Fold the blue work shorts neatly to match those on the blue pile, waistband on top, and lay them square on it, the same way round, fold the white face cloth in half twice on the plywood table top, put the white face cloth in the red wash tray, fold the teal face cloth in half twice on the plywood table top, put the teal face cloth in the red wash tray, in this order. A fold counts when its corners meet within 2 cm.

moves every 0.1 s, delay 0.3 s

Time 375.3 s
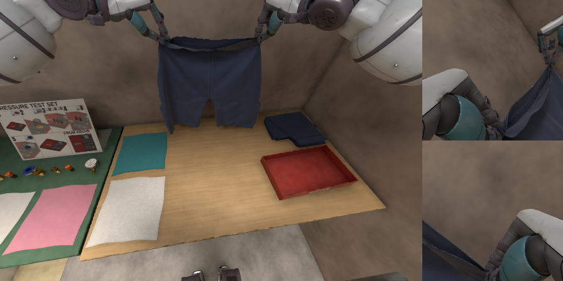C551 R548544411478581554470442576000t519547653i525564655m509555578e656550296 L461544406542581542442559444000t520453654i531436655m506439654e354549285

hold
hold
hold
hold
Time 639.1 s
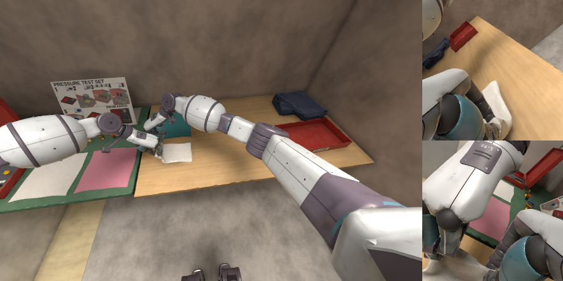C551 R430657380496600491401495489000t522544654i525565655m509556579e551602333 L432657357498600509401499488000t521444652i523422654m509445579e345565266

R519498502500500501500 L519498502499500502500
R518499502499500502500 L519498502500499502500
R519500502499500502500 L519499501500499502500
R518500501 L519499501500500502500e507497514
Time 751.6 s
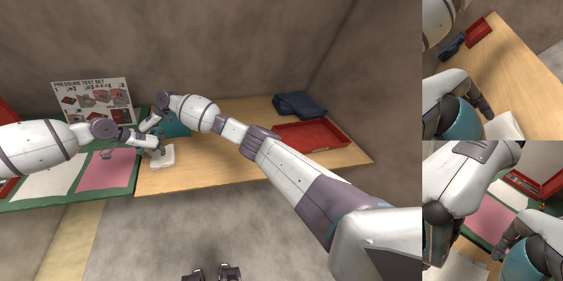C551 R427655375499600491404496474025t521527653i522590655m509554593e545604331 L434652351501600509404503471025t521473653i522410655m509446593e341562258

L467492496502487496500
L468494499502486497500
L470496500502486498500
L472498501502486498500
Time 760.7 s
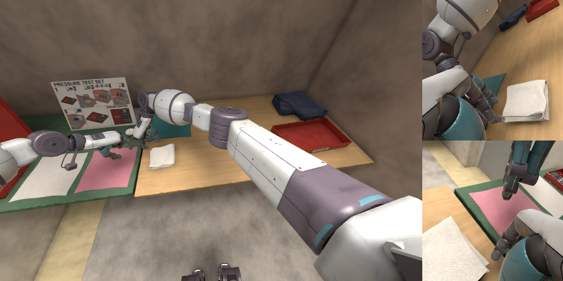C551 R419665378516599500419513442025t521527653i522590655m509554593e516584333 L401643350506598518431517429025t521473653i522410655m509446593e333553228

hold
hold
hold
R501500500 L504502499501500499500
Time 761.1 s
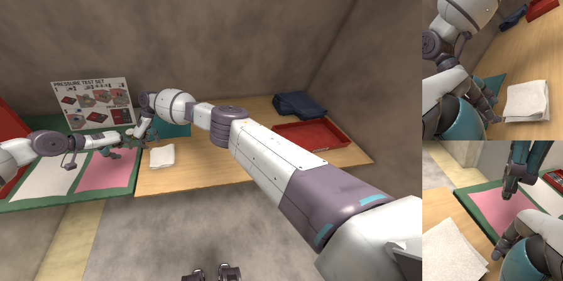C551 R419665378515599500419512442025t521527653i522590655m509554593e517584334 L401643350506598518431517429025t521473653i522410655m509446593e333553228

R501500500501499499500 L509505497502501498500
R501500500501498499500 L515509495502502498500
R501500500501498499500 L519512493503502497500
R501501501501497499500 L521515493504502496500
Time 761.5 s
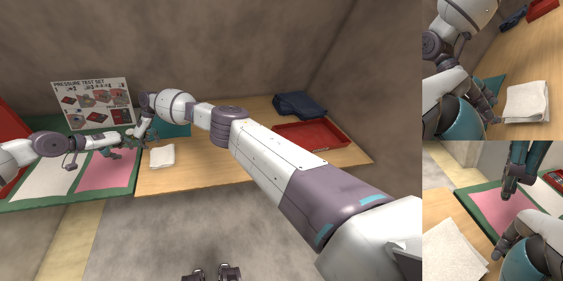C551 R419665378515599500419512442025t521527653i522590655m509554593e517584334 L402644350506598519431518430025t521473653i522410655m509446593e333553228

R501502500501497499500 L522517494505502496500
R500502500501497498500 L522518495505502496500
R501503500502497498500 L522520495504503495500
R500503500502496498500 L520520497505503495500
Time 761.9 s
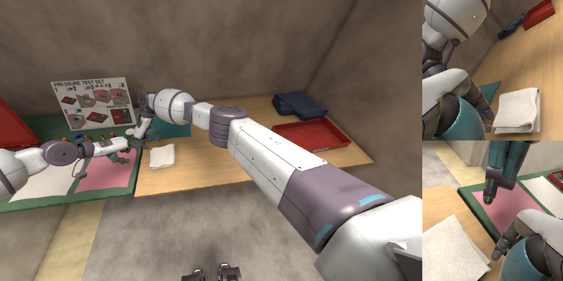C551 R419665378517599502422514439025t521527653i522590655m509554593e516583333 L411649347512597523430525433025t521473653i522410655m509446593e333555229

R501504500501496498500 L518520498505503495500
R499504499501496499500 L515517499504502496500
R499505499501497499500 L511514499503502496500
R500505500501497499500 L509511500504502497500
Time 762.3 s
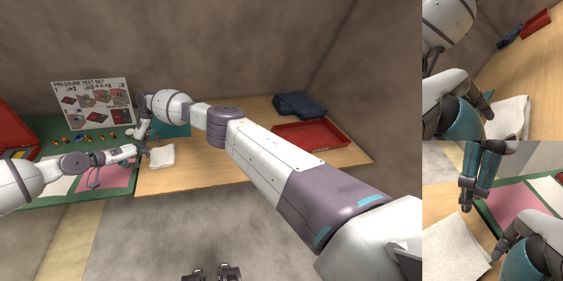C551 R420667378519598505425518436025t521527653i522590655m509554593e513583333 L420657346519594529430534437025t521473653i522410655m509446593e334560232

R500505500501497499500 L508512499503502497500
R499504499501498499500 L507511500503501497500
R499503499501498499500 L504508500502501498500
L502504500
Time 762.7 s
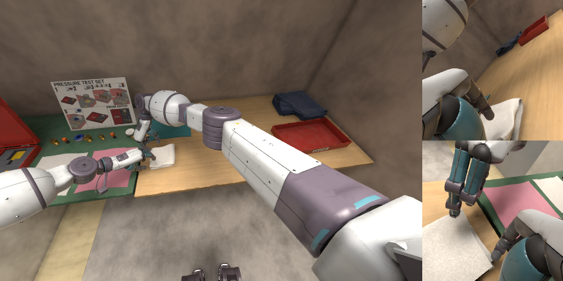C551 R420669378520598507429520433025t521527653i522590655m509554593e511583331 L425663346525591533430541441025t521473653i522410655m509446593e336571230

L500500501
hold
hold
R500501500
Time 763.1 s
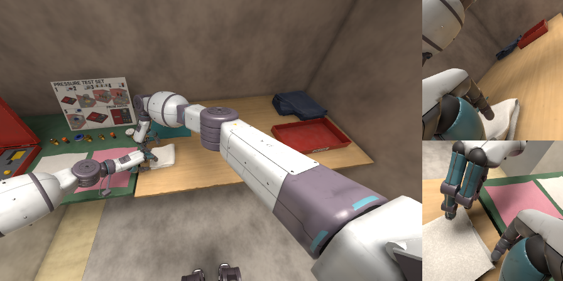C551 R419670378521597509431521431025t521527653i522590655m509554593e509583331 L427666346528590535430543443025t521473653i522410655m509446593e338578228

R500502500
R500503500
R501503500
R501502500
R500502501499500500500
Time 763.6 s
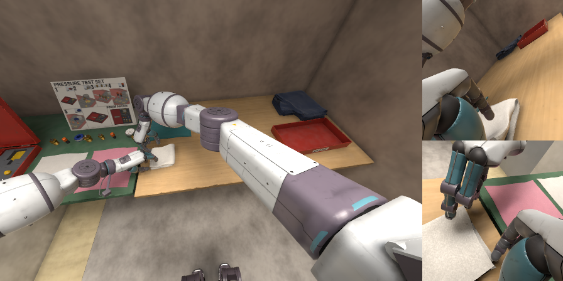C551 R419670378521597509431521431025t521527653i522590655m509554593e509583330 L427666346527590535430543443025t521473653i522410655m509446593e338578228

R500503500
R500503500
R500503500
R500502500
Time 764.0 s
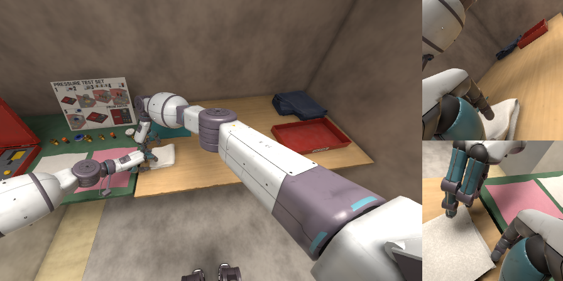C551 R420671378521598508431520431025t521527653i522590655m509554593e508584330 L427666346527590535430543443025t521473653i522410655m509446593e338578228

R500503500
hold
R500502500i500499500
hold
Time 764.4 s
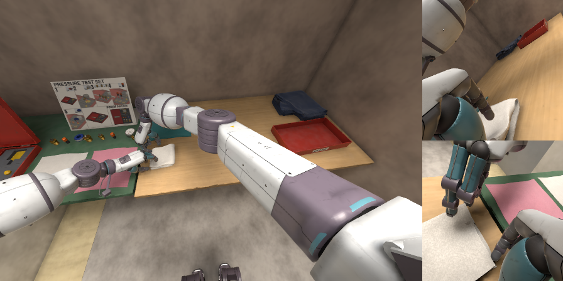C551 R420672378521598508431520431025t521527653i522590655m509554593e507584329 L427666346527590535430543443025t521473653i522410655m509446593e338578228

R500501500
R500500500
hold
R500500501
Ri499501500
Ri499501501
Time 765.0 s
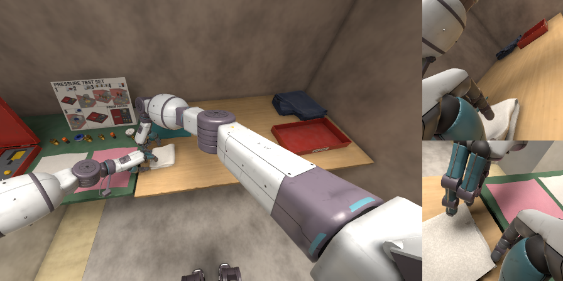C551 R420673378521598508431520431024t521527653i522589654m509554593e507584329 L427666346527590535430543443025t521473653i522410655m509446593e338578228

hold
L500501501
L501502502
L503503504
L503503505
Ri500501499 L503502504
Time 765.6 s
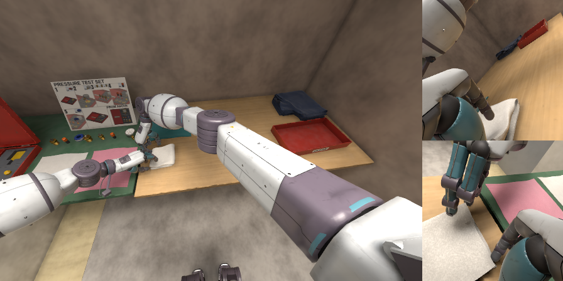C551 R420673378521598508431520431025t521527653i522589655m509554593e506584329 L427666346527590535430543443025t521473653i522410655m509446593e338578228

L503501504
L504500505
L504500505
L503501503
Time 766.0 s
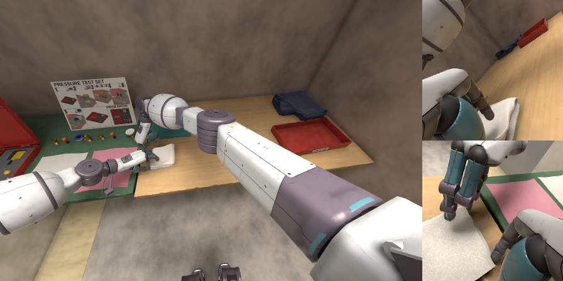C551 R420673378521598508431520431024t521527653i522589655m509554593e506584329 L428667348527590535430543443025t521473653i522410655m509446593e338580230

L501500502
hold
hold
hold
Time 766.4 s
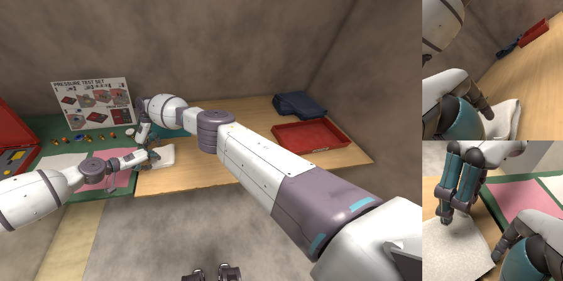C551 R420673378521598508431520431025t521527653i522589654m509554593e506584329 L429667349527590535430543443025t521473653i522410655m509446593e339580232

Ri499501501 L500501500
L500502500
L500503500
L500503500
L500503500
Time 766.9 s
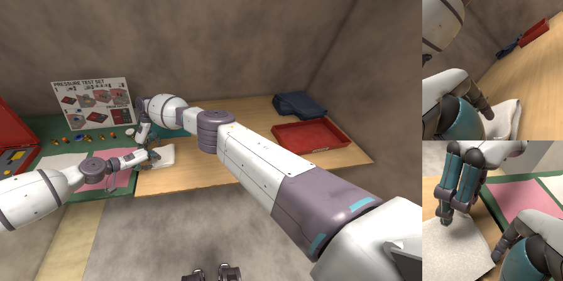C551 R420673378521598508431520431025t521527653i522589655m509554593e506584329 L429667350527590535430543443025t521473653i522410655m509446593e339580232

L500503500
L500503500
L500503500
Ri500501499 L500503500
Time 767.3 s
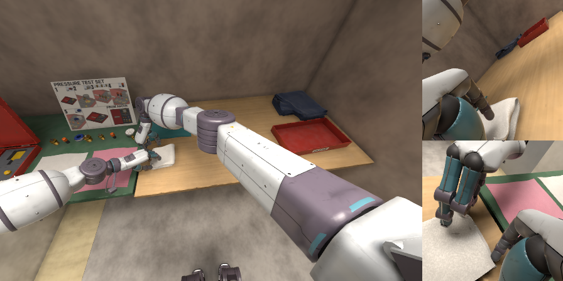C551 R420673378521598508431520431025t521527653i522589655m509554593e506584329 L429669350527590535430543443025t521473653i522410655m509446593e339581232

L500503500
L500503500501500499500
L501503500
L500500500500500500500
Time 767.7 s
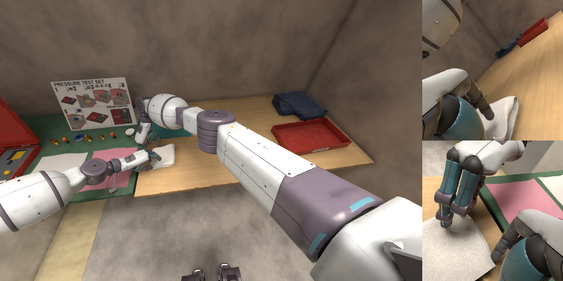C551 R420673378521598508431520431025t521527653i522589655m509554593e506584329 L429670350527590535430543443024t521473653i522410655m509446593e340582232

hold
Ri499500501 Lt502503501
hold
hold
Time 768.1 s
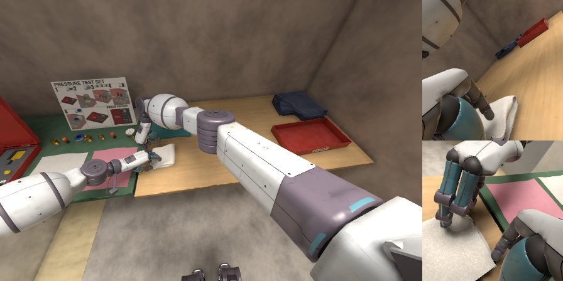C551 R420673378521598508431520431025t521527653i522590654m509554593e506584329 L429670349528589535430544443023t520471653i522410655m509446593e340583232

hold
R500501501
R500500503 Lt501502500
R500500504
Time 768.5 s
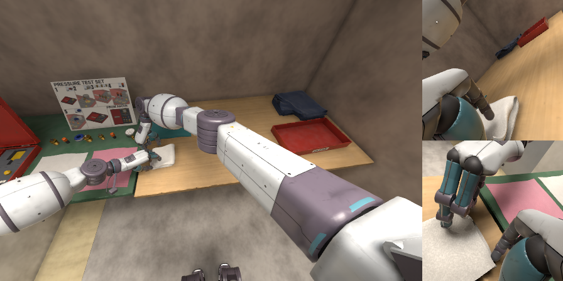C551 R420673378521598508431520431025t521527653i522590655m509554593e506584329 L429670350528589535430544443024t521473653i522410655m509446593e340583232

R499500503
R499501503i500500499
R500501504
R500500503
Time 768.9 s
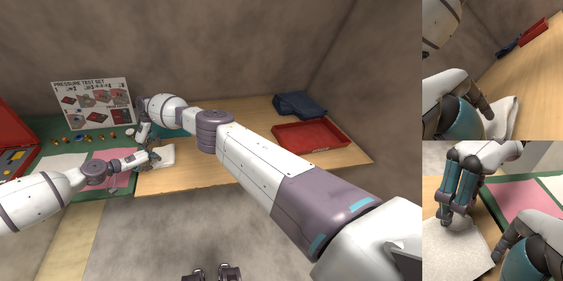C551 R420673379521598508431520431025t521527653i522590655m509554593e505584329 L429670349528589535430544443024t521473653i522410655m509446593e340583232

R500500503 Lt501503501
R499500502i500499500
hold
Lt500502500
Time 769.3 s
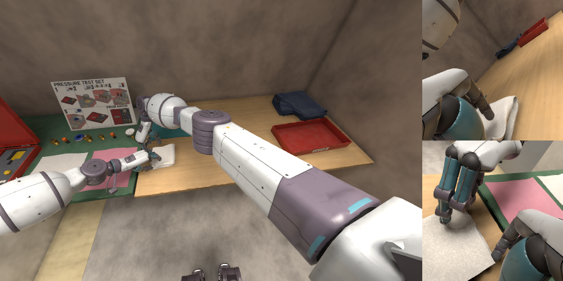C551 R420673380521598508431520431025t521527653i522590654m509554593e503583328 L429670349528589535430544443024t522473653i522410655m509446593e340583232

hold
hold
R499497500i499500501
R498494500
R498492500499501501500
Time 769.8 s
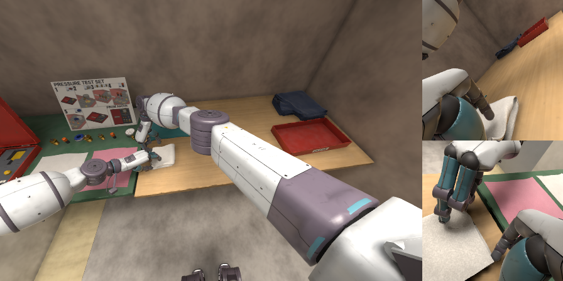C551 R419673381521598508431520431025t521527653i522589654m509554593e502583327 L429670349528589535430544443025t521473653i522410655m509446593e340583232

R498491500499503501500i500500499
R499491500499504502500
R499492499498505502500
R500494499497505502500
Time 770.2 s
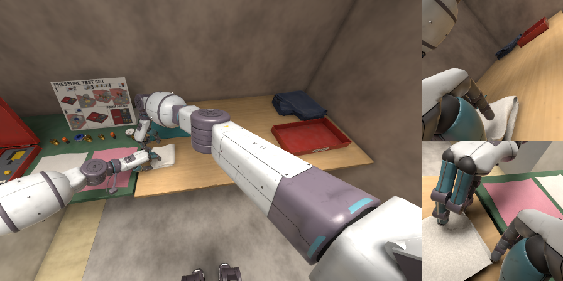C551 R419671381520598507430520431025t521527653i522590655m509554593e502582328 L429670349528589535430544443025t521473653i522410655m509446593e340583232

R499495498498504502500
R500498498499504502500
R501500499499503502500
hold
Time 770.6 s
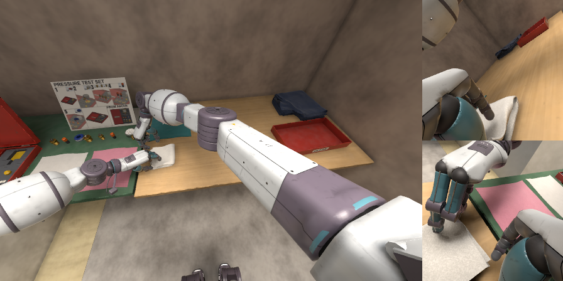C551 R418667380518598504425516436025t521527653i522590654m509554593e507582330 L429670349528589535430544443025t521473653i522410655m509446593e340583232

R500500500
hold
hold
hold
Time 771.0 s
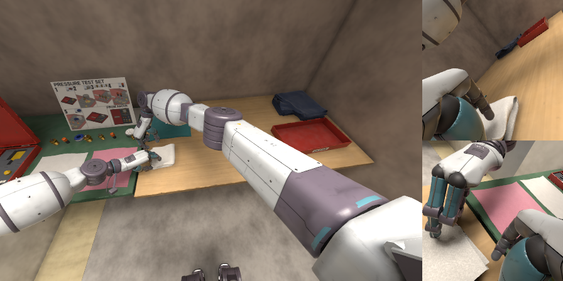C551 R418666380516599502422514439025t521527653i522590654m509554593e511584331 L429670349528590535430544443025t521473653i522410655m509446593e340583232

R499500499500501500500
R499501498500502499500
R498502497500502499500
R498503496501503499500
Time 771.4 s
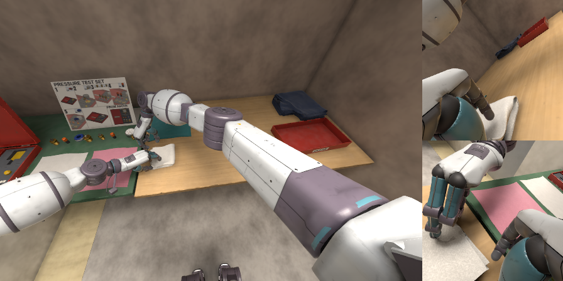C551 R418666380516599502422514439025t521527653i522590654m509554593e511584332 L429670349528589535430544443025t521473653i522410655m509446593e340583232

R498504495501504498500
R498506496501504498500
R497507496501503499500
R498508497
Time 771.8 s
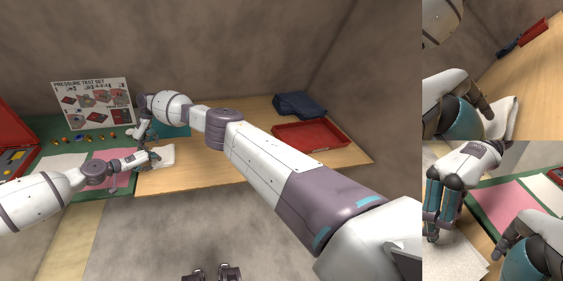C551 R418667378518598502420516442025t521527653i522590654m509554593e513584332 L429670349528589535430544443025t521473653i522410655m509446593e340583232

R499507498
R499506499
hold
hold
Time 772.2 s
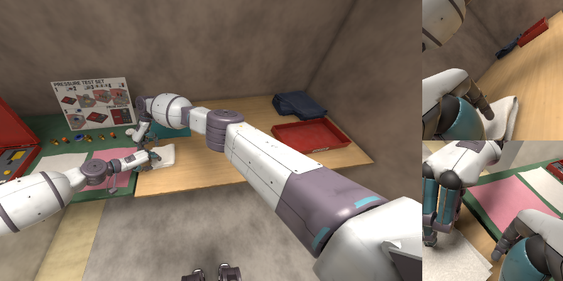C551 R417670377520598502418518445025t521527653i522590654m509554593e513586331 L429670349528589535430544443025t521473653i522410655m509446593e340583232

R500500500
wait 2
R500501500
R500502500
R500503500
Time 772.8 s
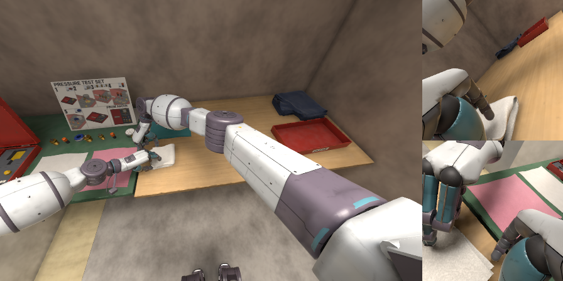C551 R417671376519598502418517445025t521527653i522590654m509554593e513587331 L429670349528589535430544443025t521473653i522410655m509446593e340583232

R500503500
R500502500
R500502500500501500500
R500502500
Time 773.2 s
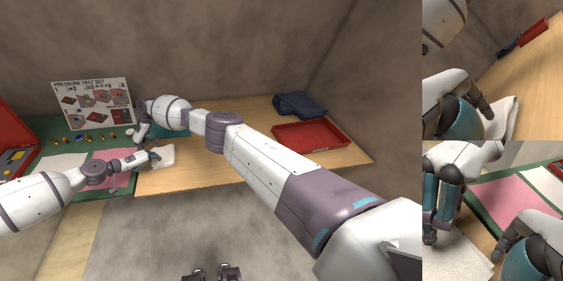C551 R417672376519598502418517445025t521527653i522590654m509554593e512587331 L429670349528589535430544443025t521473653i522410655m509446593e340583232

R500502500
R500502500
R500502500
R500503500
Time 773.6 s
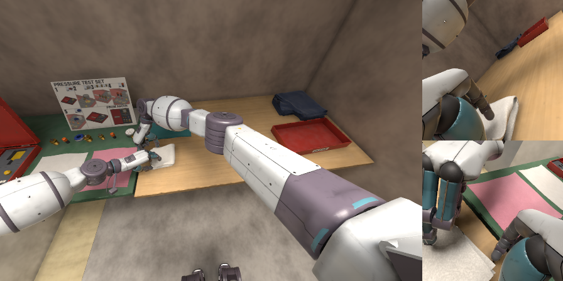C551 R417673376519598502418517446025t521527653i522590654m509554593e512588330 L429670349528589535430544443025t521473653i522410655m509446593e340583232

hold
R500500500i500500501 L500500500
hold
hold
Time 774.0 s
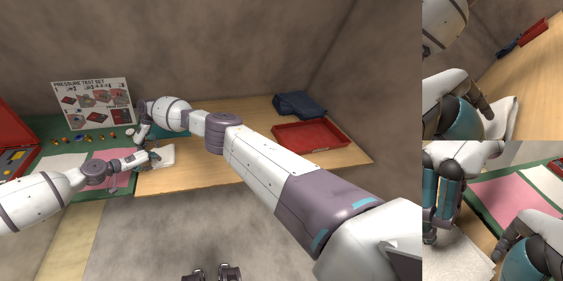C551 R417674376519598502418517446025t521527653i522589654m509554593e512588330 L429670350528589535430544443025t521473653i522410655m509446593e340583232

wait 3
R501500501
R502500501
R503500501 Lt501501500
R503499501500499500500
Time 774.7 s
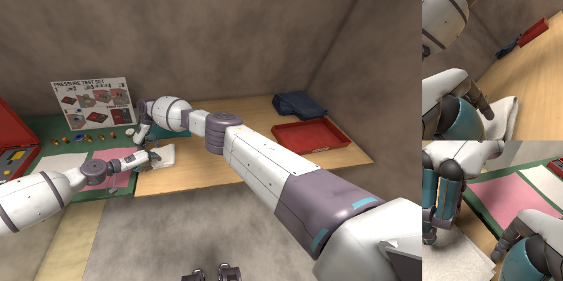C551 R417673376519598502418517446025t521527653i522589655m509554593e512588330 L429670349528589535430544443025t521474653i522410655m509446593e340583232

R503499501
R503500501
R504501501
R504500501
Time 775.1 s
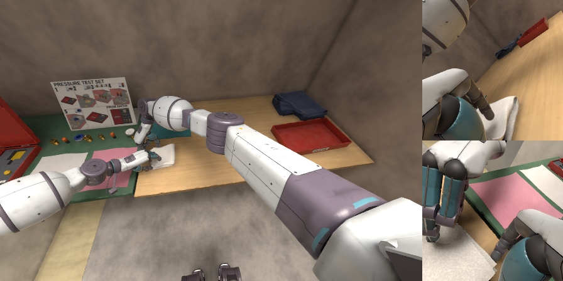C551 R418673377519598502418517445025t521527653i522589655m509554593e513588331 L429670349528589535430544443025t521473653i522410655m509446593e340583231

R503500502
R502500501
hold
hold
